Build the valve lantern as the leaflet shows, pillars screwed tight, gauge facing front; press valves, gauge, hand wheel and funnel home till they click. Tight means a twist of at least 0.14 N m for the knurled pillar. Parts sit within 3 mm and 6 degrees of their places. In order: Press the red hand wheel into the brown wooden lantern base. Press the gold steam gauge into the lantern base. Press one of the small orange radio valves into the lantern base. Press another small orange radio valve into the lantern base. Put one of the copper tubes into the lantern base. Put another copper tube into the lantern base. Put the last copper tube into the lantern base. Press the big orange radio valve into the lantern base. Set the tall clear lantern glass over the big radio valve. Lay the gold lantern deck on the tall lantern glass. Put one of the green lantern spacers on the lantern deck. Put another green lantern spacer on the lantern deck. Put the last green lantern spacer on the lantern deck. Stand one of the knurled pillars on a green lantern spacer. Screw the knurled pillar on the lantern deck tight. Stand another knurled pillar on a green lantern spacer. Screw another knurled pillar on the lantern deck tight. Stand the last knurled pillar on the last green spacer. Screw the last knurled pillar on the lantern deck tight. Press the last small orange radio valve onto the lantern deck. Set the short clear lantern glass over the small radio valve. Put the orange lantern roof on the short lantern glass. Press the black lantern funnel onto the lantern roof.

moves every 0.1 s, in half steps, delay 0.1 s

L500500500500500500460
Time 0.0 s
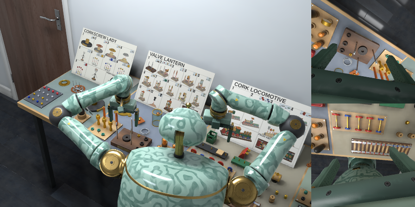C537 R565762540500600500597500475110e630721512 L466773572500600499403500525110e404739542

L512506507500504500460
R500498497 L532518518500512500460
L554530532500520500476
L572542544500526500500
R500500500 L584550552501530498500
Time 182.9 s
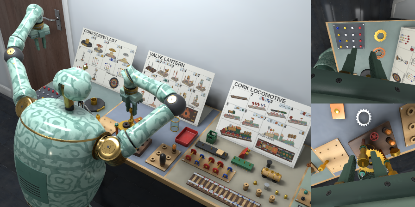C537 R472780602500600501582500442033e521726549 L341752708500600500574500567028e326729644

hold
hold
R500500500500510500483
R500500500500524500500
R498498499502558501500
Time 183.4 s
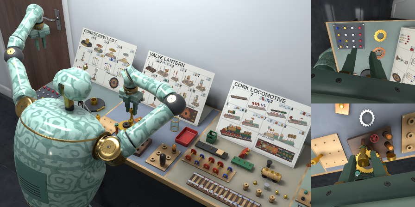C537 R473780602500600500581500441021e521726549 L341752708500600500574500567028e326729644

R498500499500594500500
R498500499500610500500
R498500499500614500490
R498500499501614498500
R498500499501614498500
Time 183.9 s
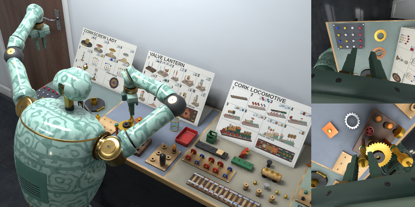C537 R473780602500600500501500400021e522728550 L341752708500600500574500567028e326729644

R498500499500614500500
R498500499500614500500
R498500499501614498500
R498500499501614498500e502504501
R498500499500612500500
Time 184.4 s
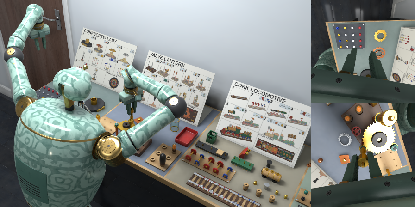C537 R473780602500600500412500453021e523730550 L341752708500600500574500567028e326729644

R498500499500612500500
R498500499500614500500
R498500499498614499500
R498498499498614499500
R498498499500614500500
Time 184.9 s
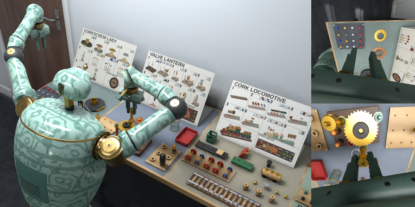C537 R473780602500600500418500557021e523733551 L341752708500600500574500567028e326729644

R498498499500614500500
R498498499498612499500
R498498499498612499500
R498498499500614500500
R498498499500614500500
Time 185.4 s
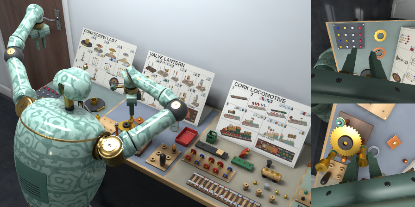C537 R473780602500600500512500599021e524737553 L341752708500600500574500567028e326729644

R498498499500606500500
R498498499500568500500
hold
hold
hold
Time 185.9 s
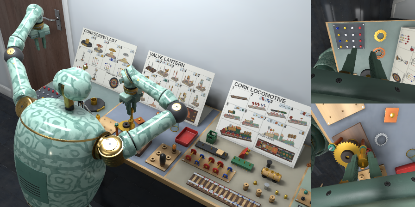C537 R472780602500600500567500574021e524739554 L341752708500600500574500567028e326729644

R500498497500502500515
hold
hold
hold
R500484500
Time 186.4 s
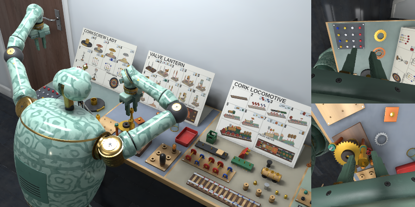C537 R473780602500600500568500574036e524739554 L341752708500600500574500567028e326729644

R498456499
R490442502500484500500
R475446511500458500500
R462468518498436499500
R452498520500420500500
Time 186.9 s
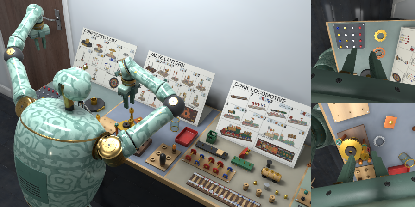C537 R468768605500600500544500590036e519730556 L341752708500600500574500567028e326729644

R449518520500412500500
R448524522500408500500
R447524524502408501500
R448524522502410501500
R448524522502410501500
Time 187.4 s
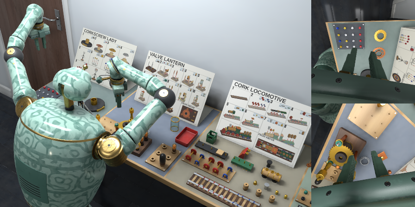C537 R453775611500600500459501591036e509730567 L341752708500600500574500567028e326729644

R448524522502410501500
R448524522500410500500
R448526522500408500500
R448526522502408501500
R448524522500410503500
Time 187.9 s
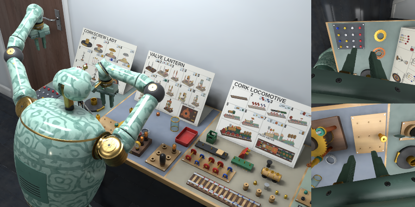C537 R439782618501600500404501527036e498730576 L341752708500600500574500567028e326729644

R448528522502410501500
R448538522502410501500
R458548517500428500500
R474558510502456501500
R489548504502480501500
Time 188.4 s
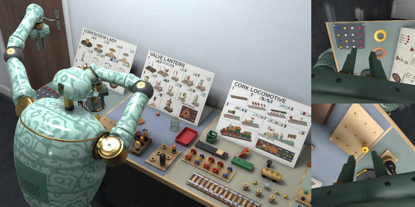C537 R427794623501600500409500458036e487736584 L341752708500600500574500567028e326729644

R497522500
hold
hold
hold
R500522500
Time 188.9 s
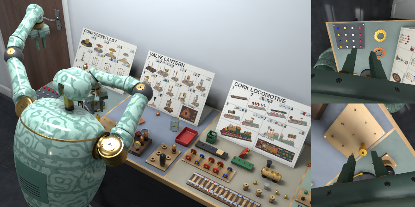C537 R427797623500600500410500456036e487737584 L341752708500600500574500567028e326729644

R500546500
R498554499
R498548499
R500528497
hold
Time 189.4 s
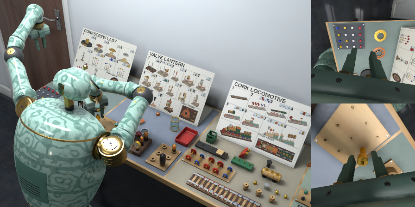C537 R426809624500600500410500456036e488744586 L341752708500600500574500567028e326729644

hold
hold
R500498500500498500464
hold
hold
hold
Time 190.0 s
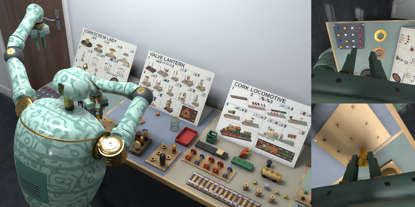C537 R427809624500600500411500455021e488744586 L341752708500600500574500567028e326729644

R500486500
R500460500
R501430498
R500404497
R506400489500478500500
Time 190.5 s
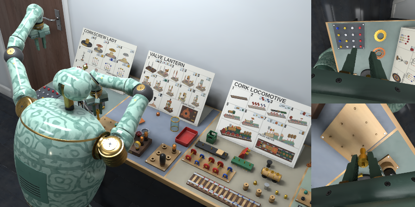C537 R427795624500600500411500455021e487736584 L341752708500600500574500567028e326729644

R519410477500442500500
R530430467500414500500
R535456461500400500500
R536474460498396499500
R534480458497394500500e539490472
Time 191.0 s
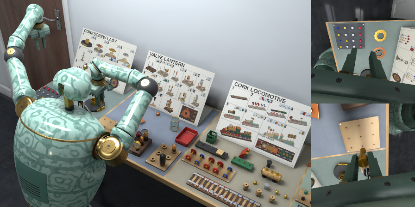C537 R434778615500600501469501405021e495724575 L341752708500600500574500567028e326729644

R534482458497394500500
R536484460500394500500
R536484460500394500500
R536484460498396499500
R536484460498396499500
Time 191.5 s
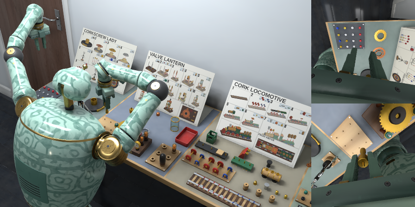C537 R444774604500600501564501424021e505721565 L341752708500600500574500567028e326729644

R534484458498394499500
R534484458498394499500
R536486460500396500500
R529502465500410500500
R520526475498436499500
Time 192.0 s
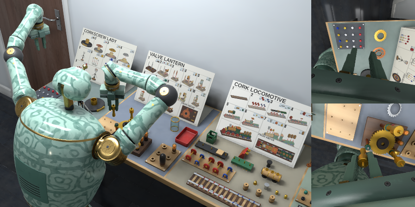C537 R453771593499600501600501510021e514720554 L341752708500600500574500567028e326729644

R511532486498464499500
R505518494500484500500
R500504497500496500500
hold
hold
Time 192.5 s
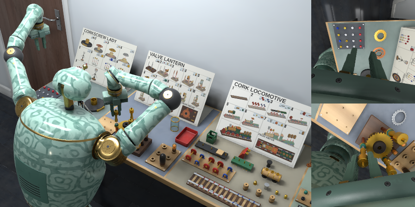C537 R455775592500600500596500527021e516722553 L341752708500600500574500567028e326729644

R501504498
R501510498
R500514500
R500512500
R498512499
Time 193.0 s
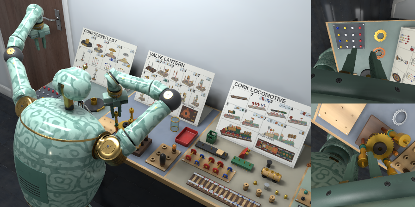C537 R455778592500600500596500526021e517724554 L341752708500600500574500567028e326729644

R500510497500508500500
R500506497500550500500
R501504498500594500500
R501504498500612500500
R501504496500618500500
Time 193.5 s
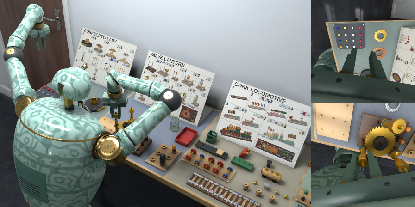C537 R455779592500600500595500468021e517725555 L341752708500600500574500567028e326729644

R501504496500618500500
R501504496500618500500
R501504496500618500500
R501504496500618500500
R499504494498618499500
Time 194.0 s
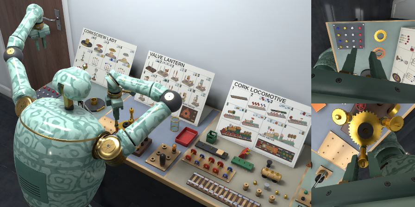C537 R455779592500600500512500401021e518727555 L341752708500600500574500567028e326729644

R499504494498618499500
R499504494500618500500
R498504496500618500500
R498504496498618499500
R498504496500618500500
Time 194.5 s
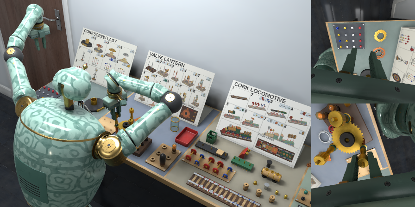C537 R455779592500600500416500446021e518729557 L341752708500600500574500567028e326729644

R498504496500618500500
R498504496500618500500
R497504497500616500500
R497504497500618500500
R497504497500618500500
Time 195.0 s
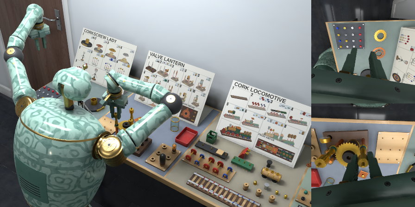C537 R455779592500600501415500552021e518732558 L341752708500600500574500567028e326729644

R497504497500618500500
R498504499500618500500
R498504499500618500500
R498504499500618500500
R498504499500618500500
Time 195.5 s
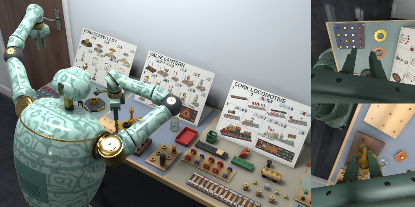C537 R455780592500600500510500600021e519736560 L341752708500600500574500567028e326729644

R498504499500618500500
R500504500500608500500
R498504499500568500500
hold
R498504499500504500500
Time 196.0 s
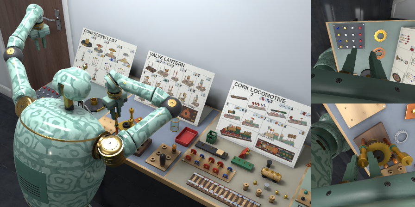C537 R455780592500600500575500566021e519740562 L341752708500600500574500567028e326729644

hold
R498504499500498500512
R498504499500492500500
R501500498500480500500
R501498498500442500500
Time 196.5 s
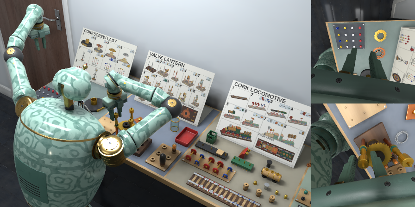C537 R455780592500600500570500572033e519740562 L341752708500600500574500567028e326729644

R498498499500402500500
R498498499500386500500
R500498500500384500500
R501498498500384500500
R500498497500384500500
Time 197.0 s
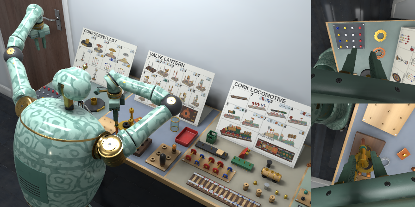C537 R455780592500600500474500597033e519735560 L341752708500600500574500567028e326729644

R500498497500384500500
R501498498499384502500
R500500500499384502500
R498500499502384501500
R498498499502382501500
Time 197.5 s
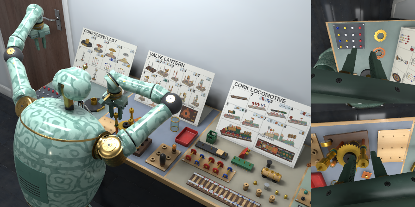C537 R455780592500600500402500519033e518731558 L341752708500600500574500567028e326729644

R501498498500382500500
R501498498500384500500
R498498499500384500500
R498498499500384500500
R500498500500384500500
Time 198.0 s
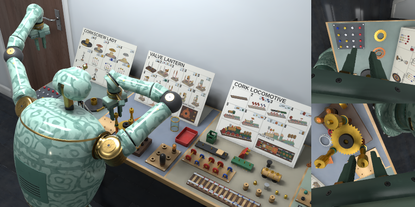C537 R455780592500600500441500419033e518728556 L341752708500600500574500567028e326729644

R501498498500384500500
R500498497500384500500
R498500499499384502500
R500500500499384502500
R500498500500384500500
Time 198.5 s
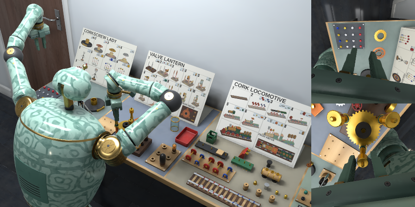C537 R455780592500600500547500411033e517726555 L341752708500600500574500567028e326729644

R500498497500382500500
R500498497500384500500
R500498497500392500500
R498498499500432500500
R500500500
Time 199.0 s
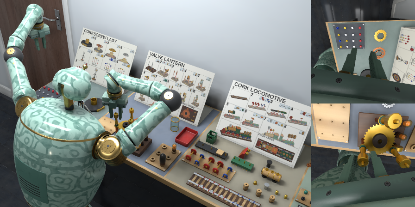C537 R455779591500600500599500488033e517725555 L341752708500600500574500567028e326729644

R500500500
hold
R498498499500502500483
R498498499500508500500
R501500498500522500500
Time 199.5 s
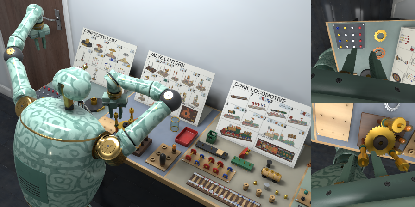C537 R455779592500600500599500486021e517725555 L341752708500600500574500567028e326729644

R498500499500560500500
R498500499500598500500
R500500497500612500500
R501500498500616500490
R501500498500618500500
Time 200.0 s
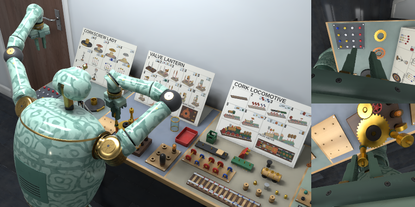C537 R455779592500600500554500416021e517726555 L341752708500600500574500567028e326729644

R501500498500616500500
R500500497498616499500
R500500497498618499500
R500500497500616500500
R500500497498616499500
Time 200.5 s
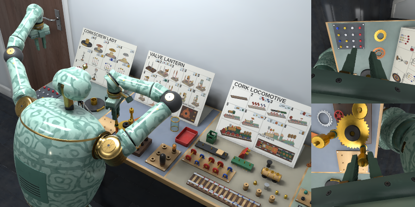C537 R455779592500600501448500415021e518728556 L341752708500600500574500567028e326729644

R501500496498618499500
R501500496500616500500
R501500496498616499500
R500500497498616499500
R498500496500616500500
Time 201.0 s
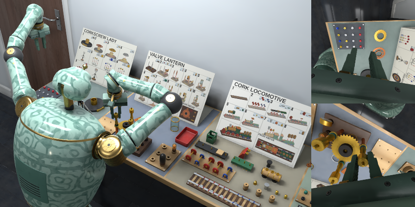C537 R455779592500600500401500510021e518731557 L341752708500600500574500567028e326729644

R498500496500618500500
R498500496500618500500
R498500496500616500500
R498500496500616500500
R498500496500616500500
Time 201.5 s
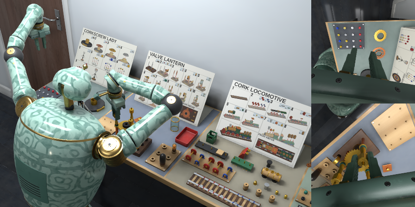C537 R455780592500600500466500594021e519734559 L341752708500600500574500567028e326729644

R498500496500616500500e502510504
R497500497500616500500
R497500497500616500500
R497500497500608500500
R497500497500568500500
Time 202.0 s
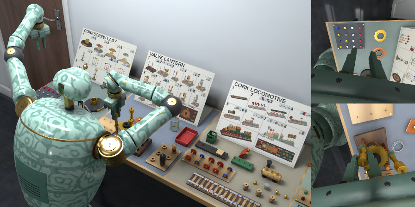C537 R455780592500600500568500573021e519738561 L341752708500600500574500567028e326729644

hold
hold
hold
R498500499500492500512
R498500499500478500500
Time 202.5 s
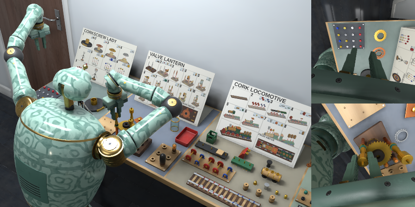C537 R455780592500600500574500567032e519738561 L341752708500600500574500567028e326729644

R498500499500438500500
R498498499500402500500
R498498499500386500500
R501498498500384500500
R501498498500384500500
